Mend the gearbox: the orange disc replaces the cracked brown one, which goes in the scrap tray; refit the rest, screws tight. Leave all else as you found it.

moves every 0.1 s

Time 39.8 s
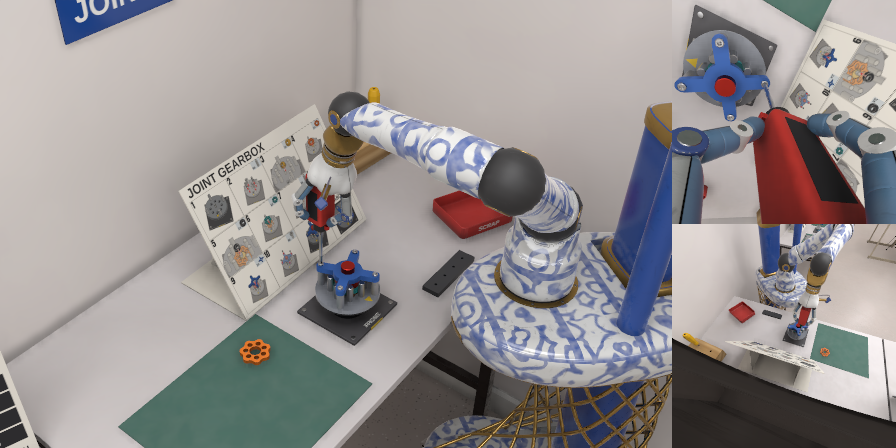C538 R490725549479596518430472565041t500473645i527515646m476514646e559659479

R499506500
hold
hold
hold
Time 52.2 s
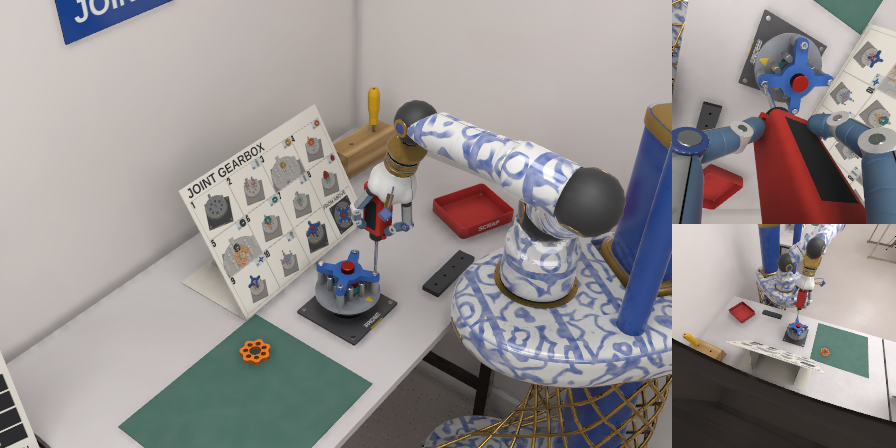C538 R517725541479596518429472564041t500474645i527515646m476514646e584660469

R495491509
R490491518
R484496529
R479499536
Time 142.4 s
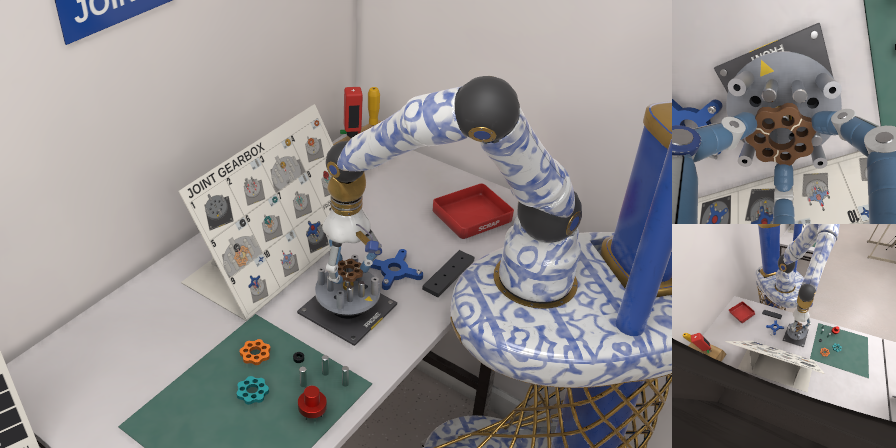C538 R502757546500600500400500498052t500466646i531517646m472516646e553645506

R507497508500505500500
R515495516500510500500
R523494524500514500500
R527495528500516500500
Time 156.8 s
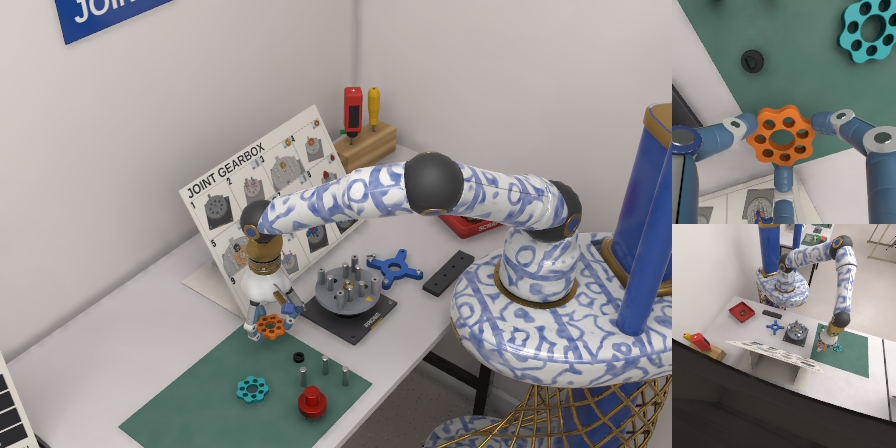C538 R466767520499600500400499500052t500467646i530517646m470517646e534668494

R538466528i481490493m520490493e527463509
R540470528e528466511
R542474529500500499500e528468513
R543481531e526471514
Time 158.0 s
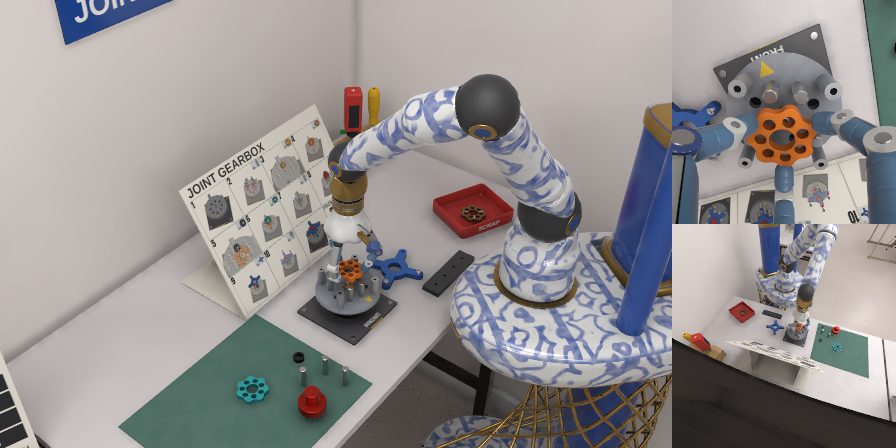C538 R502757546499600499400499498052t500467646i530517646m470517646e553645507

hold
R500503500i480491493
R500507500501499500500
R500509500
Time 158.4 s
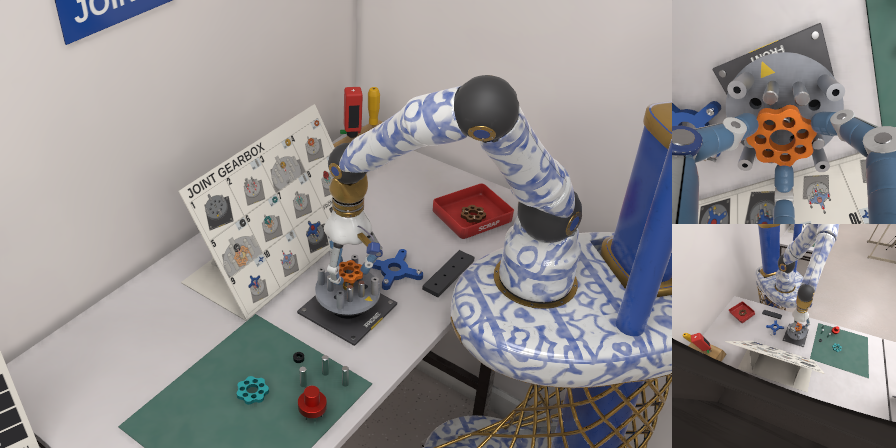C538 R502758546499600500400499497052t500467646i530517646m470517646e552645506

R500509500500499501500
R500510501
R500510501
R500510500
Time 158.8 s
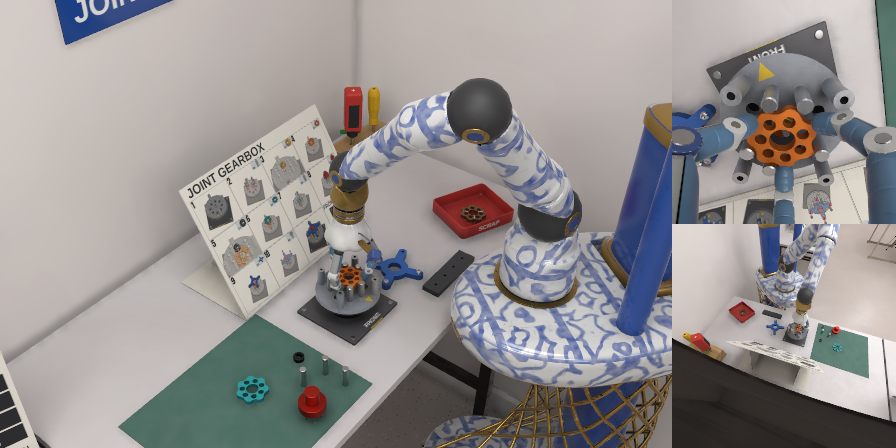C538 R502763546499600500400499496052t500467646i529518646m470517646e550647507

R500510500
R500510500
R500509500
R500507500
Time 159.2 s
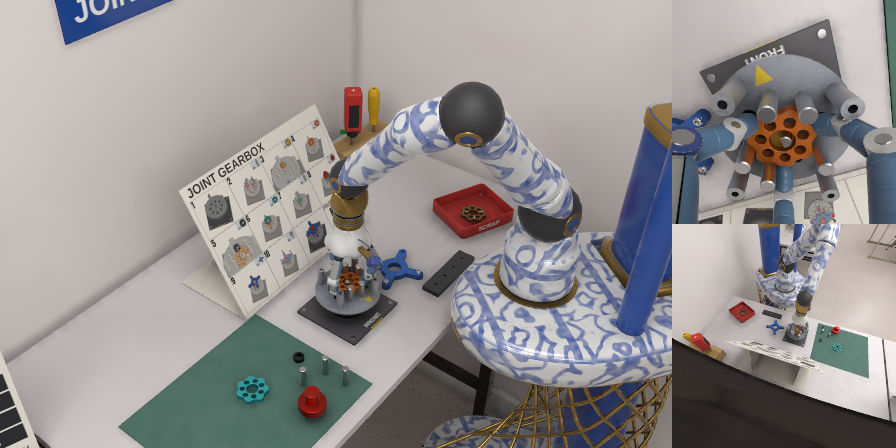C538 R502767546499600499400499497052t500468646i529518646m470517646e547648507

hold
Ri481489493
hold
Rt500511497i486491495m516492495
Rt500504499i495497499m505497499
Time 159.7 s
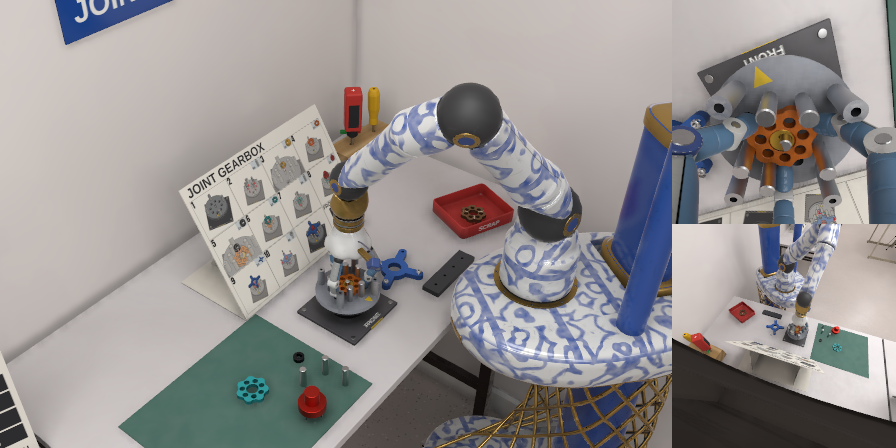C538 R502767546499600499400499497052t500467646i529518646m470517646e547648507

Rt500499500i500501500m499500500
Rt500499500i501501500m499501500
Rt500498500i501501500m498501500
Rt500498500i502501500m498501500
Rt500497500i504502500m497502500
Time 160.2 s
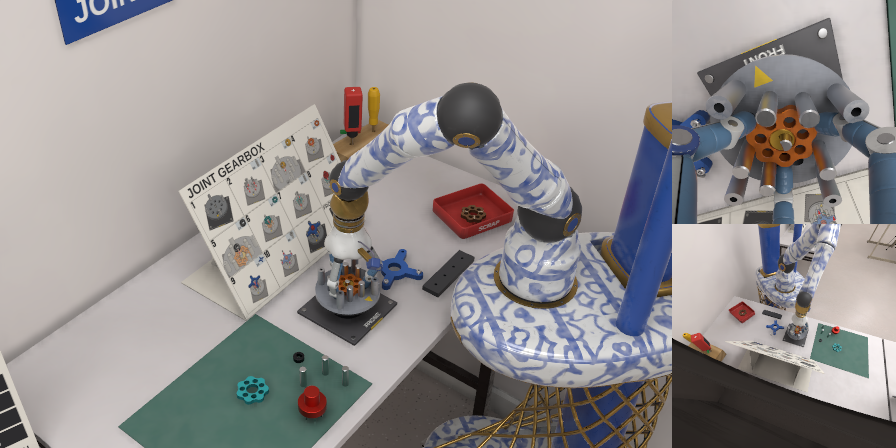C538 R502767546498600500400498497057t500464646i531519646m468518646e547648507

Rt500497500m496502500
Rt500498500i504502500m496503500
hold
Ri503501500
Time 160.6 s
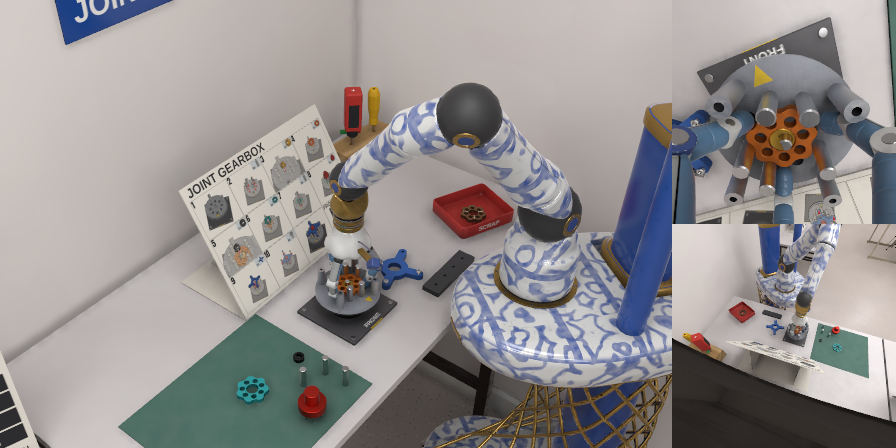C538 R502767546498600500400498497062t500463646i533522646m465520646e547648507

hold
Rm499501501
Rt500498500
Ri502499501
R501499500
R500491500
R500481500t500501500m501499500
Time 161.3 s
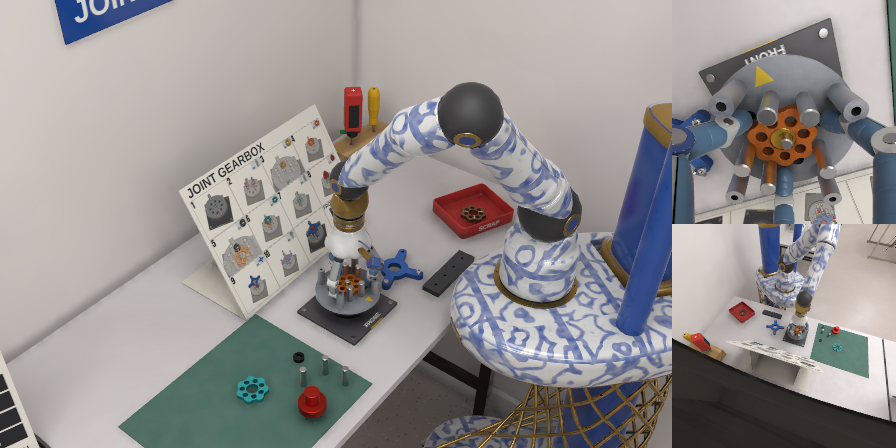C538 R502766546499600500400499496066t500461646i535522647m464521647e548648507

R500474499t500501500i500498500m502499500e515491497
R498473497t500502501i499497500
R490477487500499499500t500507501i493495500m507496500
R482482475500498499500t500511500i489494500m511494500
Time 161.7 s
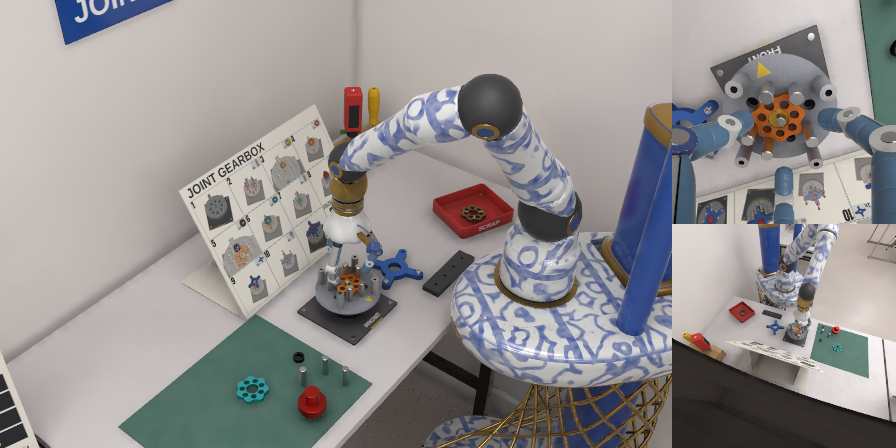C538 R501755544499600499400499496061t500464647i534519647m466520647e554644506

R476491464t500513500i489494500m511494500
R473500459500498500500t500511500i489494500m511494500
R471507458500498500500t500505500i495497500m505497500
R472513459500498500500t500504500i495497500m505497500e486522478
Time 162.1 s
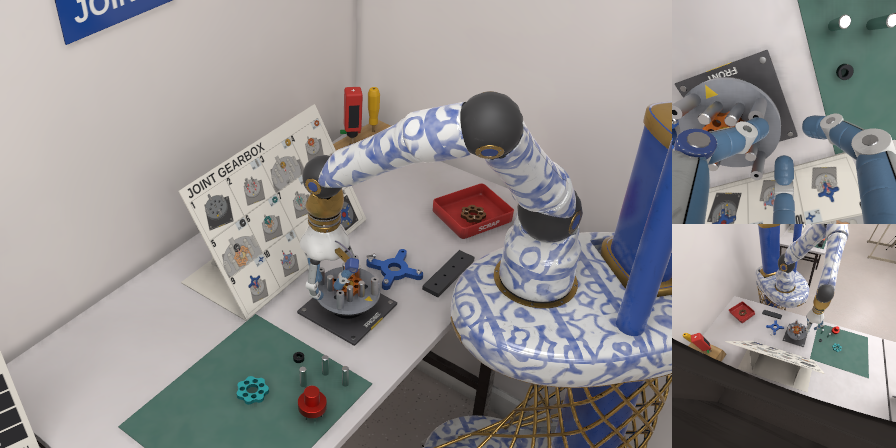C538 R490754528500600500400500493033t500477647i522513647m478513647e553649498

R475523462499498500500t500503499i497498499m503498499e483526479
R479532467499498500500t500508497i491495496m509495496
R481537473499498500500t500502499i497498499m502498499
R484538477t500498501i500500501m500500501
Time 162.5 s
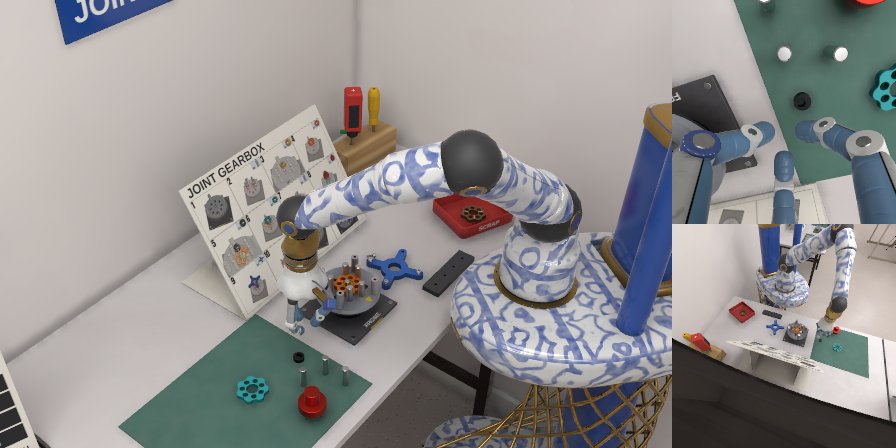C538 R481764515501600500400501491022t500482645i517510645m483510645e545660490

R490532485499499501500
R496523494
R499512499
hold
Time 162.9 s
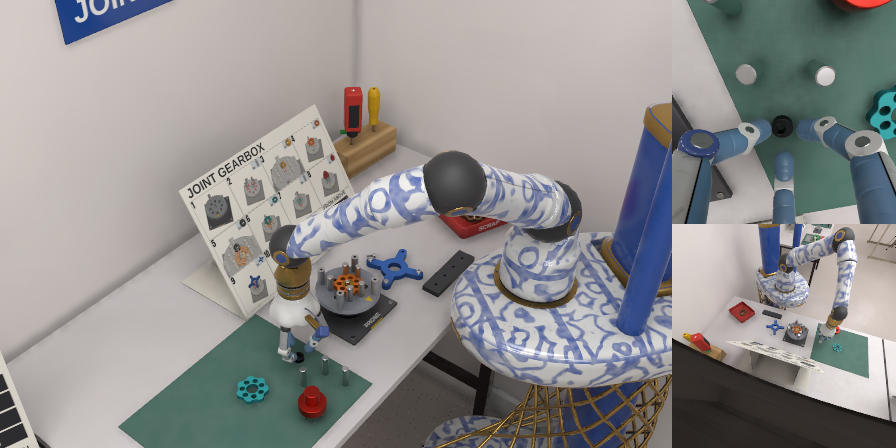C538 R478776509501600500401501489027t500479647i518511647m482511647e540666488

hold
hold
R501506502
R502513502501500501500
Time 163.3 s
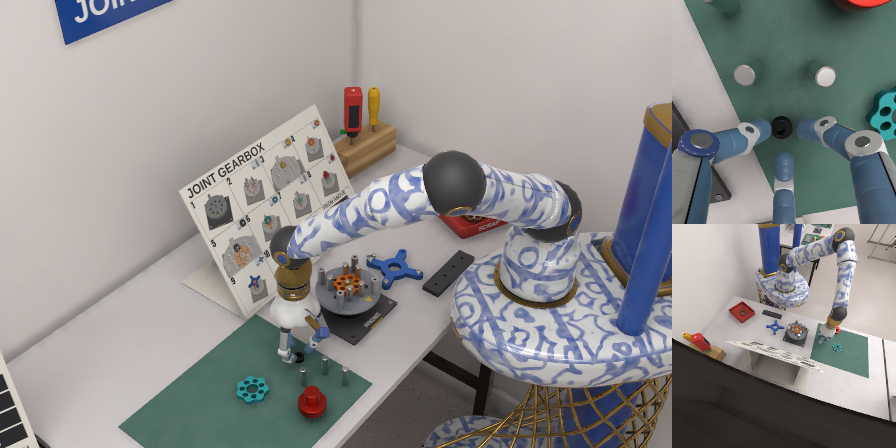C538 R478777509500600499401500489027t500479647i518511647m482511647e540667488

R501514502
R501511500
R500506500
hold
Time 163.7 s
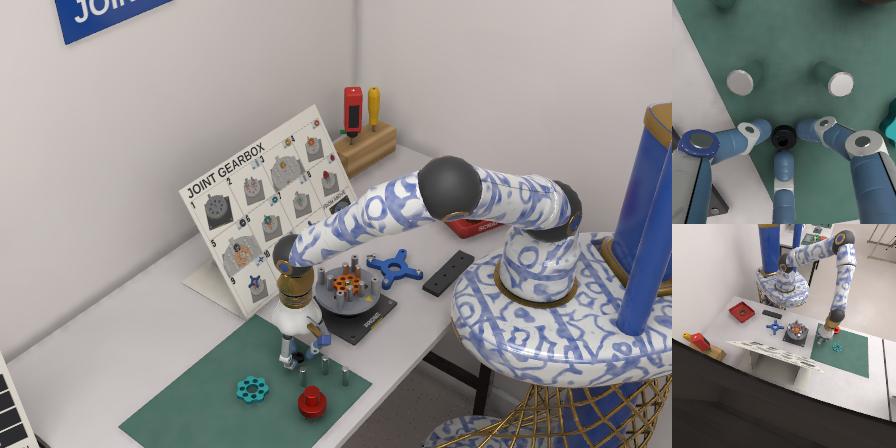C538 R478781510499600500401499489026t500479647i518511647m482511647e539668488

Rt500505500i496497500m505497500
hold
Rt500506500i495497500
Rt500507499i495497499m505497499
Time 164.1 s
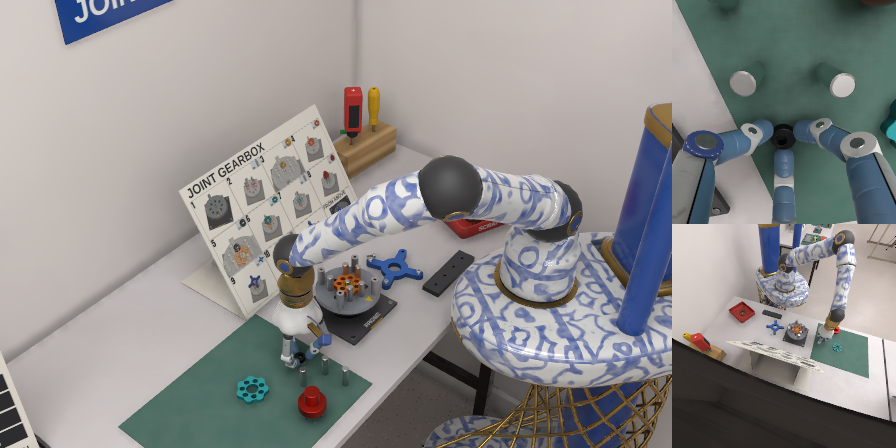C538 R478781510500600500401500489020t500481648i515509647m485508647e539668488

Rt500507499i499499499m501499499
Rt500505498i495497498m505497498
Rt500508496i491495495m509495495
Rt500510494i488493493m513493493
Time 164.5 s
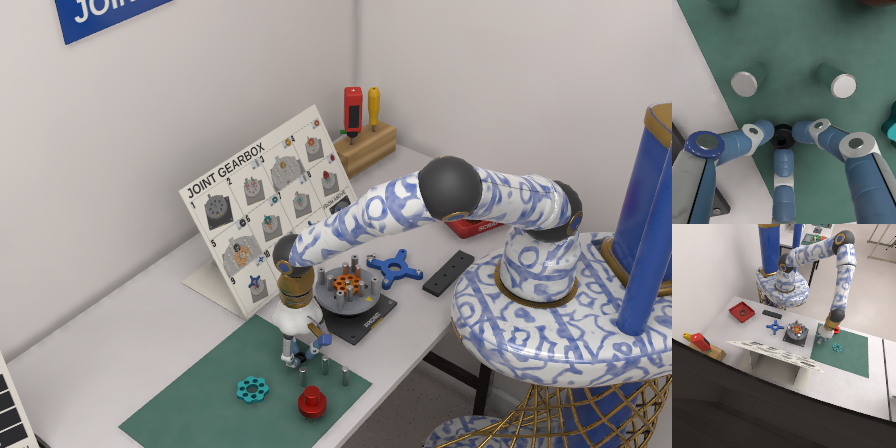C538 R479781510500600500401500489018t500481647i514508646m486508647e539669488

Rt500511495i489494494m512494494
Rm511494495
Rt500510496
hold
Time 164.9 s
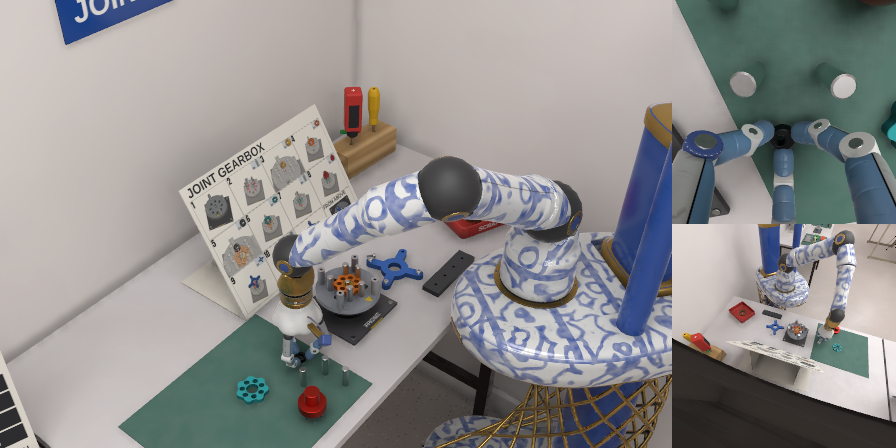C538 R478781510500600500401500489017t500482647i514508646m487507646e539669488

hold
R498498500e501501497
R498494500
R500488500
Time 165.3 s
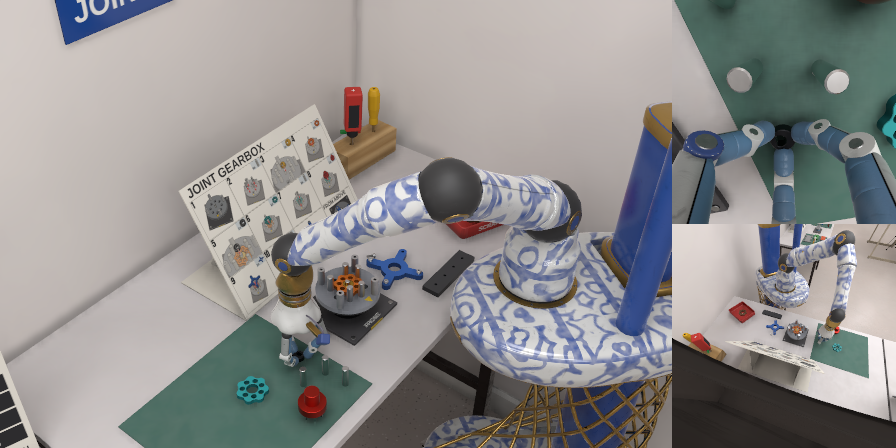C538 R478780510500600500401500489017t500482646i514508646m486508647e539669487

R501485500
R500490501
hold
hold
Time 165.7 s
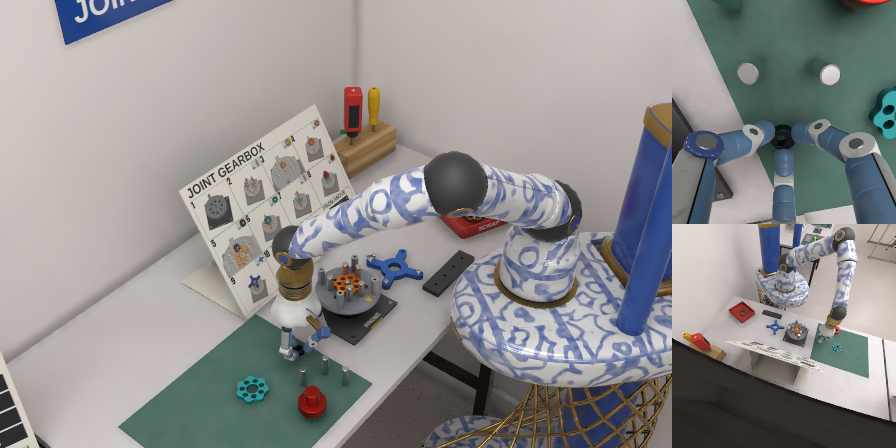C538 R478776510499600500401499489017t500482646i514508646m486508647e541666488

hold
R505491506
R510481514
R515469522
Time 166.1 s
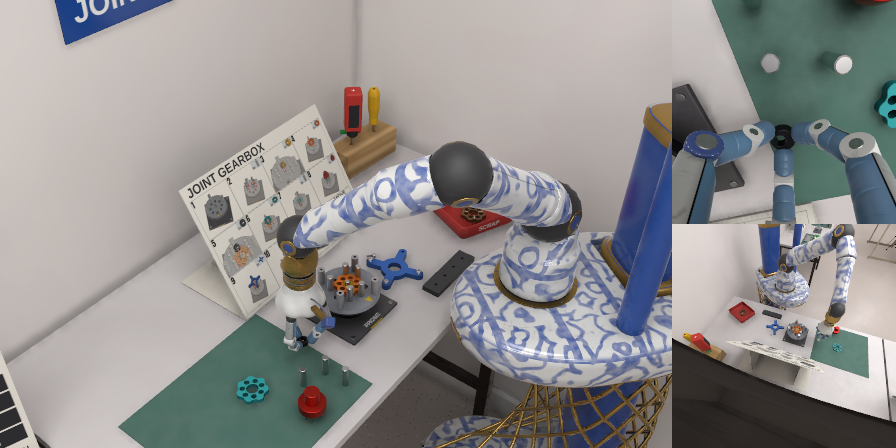C538 R481771514499600500401499490017t500482646i514508646m487508647e543663489

R518463528501500499500i491493495m512493493
R522460532e522472514
R524462535e523473515
R526471539501501500500
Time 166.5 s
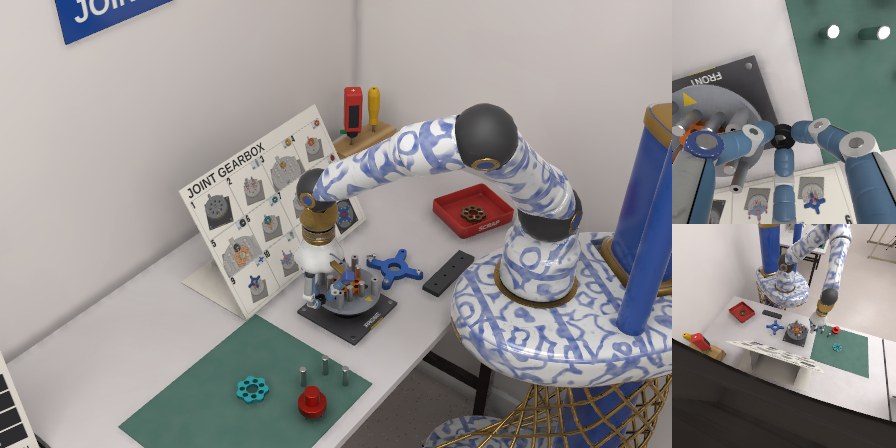C538 R490756527499600501401499490017t500482647i514507646m487508646e551651496

R529480542i489494495m510493494
R529490543502500499500
R526499538
R516509524
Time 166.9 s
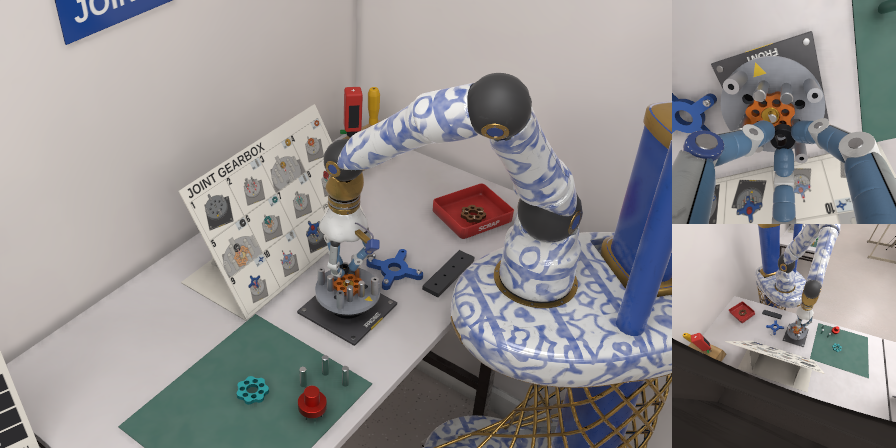C538 R501753543499600502401499490017t500482647i514508646m487507646e557643505

R507515510
R501512502
hold
hold
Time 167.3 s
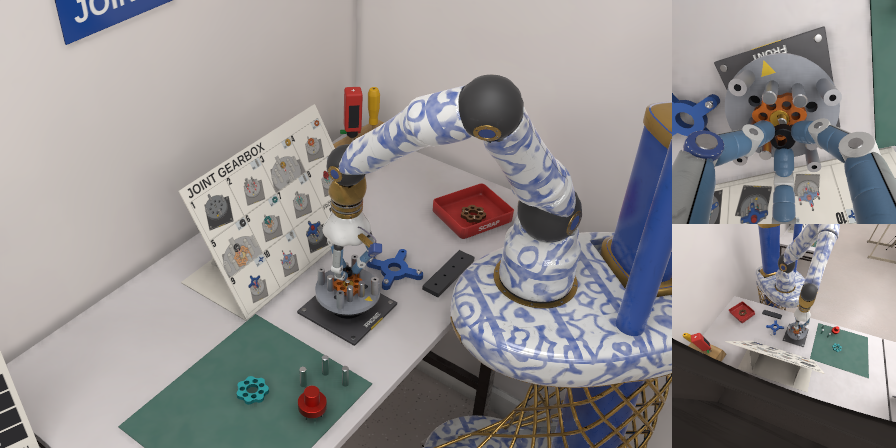C538 R502757544500600503401500490017t500482647i514508646m487507646e554644506

R500500500
hold
R499502501499501500500
R499503501498501500500
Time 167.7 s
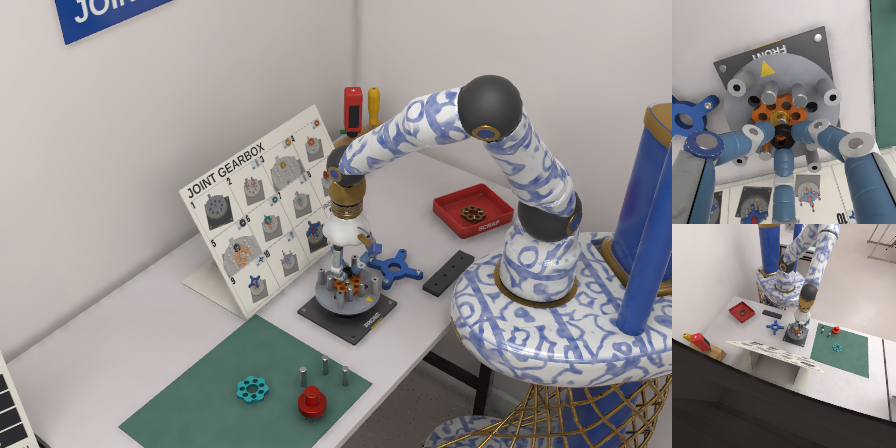C538 R501757545500600502400500491017t500482647i514508646m487507646e554644506

R499505501
R500507500
R500509500
R500509500e493506497
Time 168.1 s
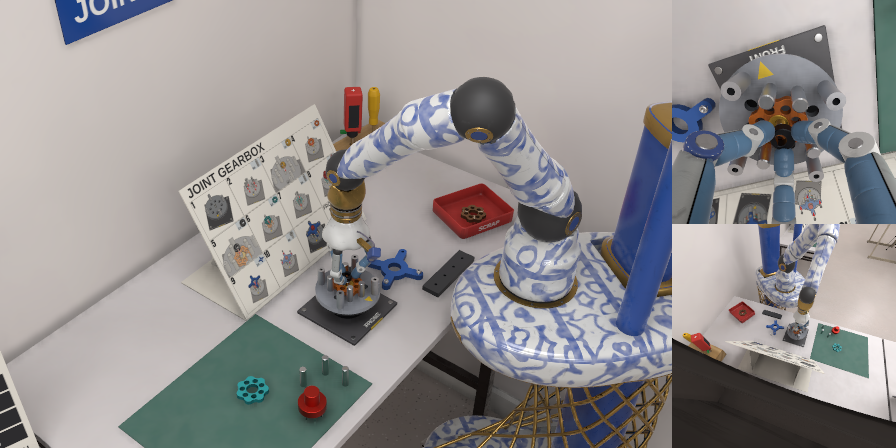C538 R501761545500600501400500491017t500482647i514508646m487507646e551646506

R500508501
R501508500
R500508500
R500508500
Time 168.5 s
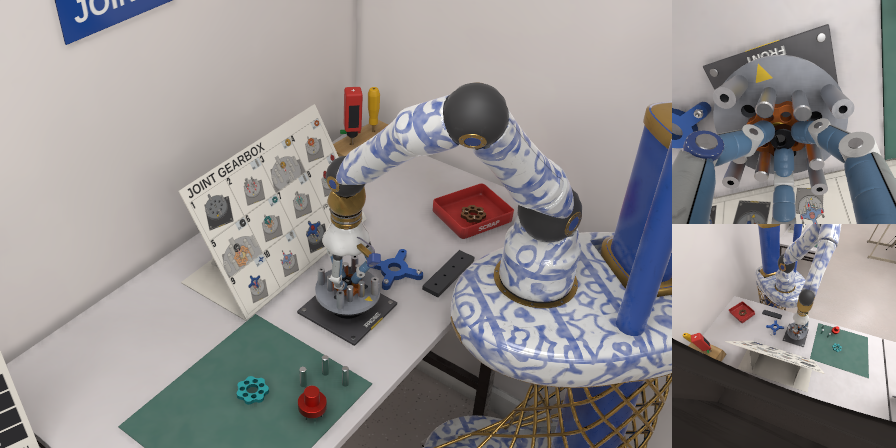C538 R501764545500600501400500491017t500482647i514508646m487507646e549648506

R500505500
hold
hold
Rt500505498i494497497m505496497
Rt500499500i499500500m501500500
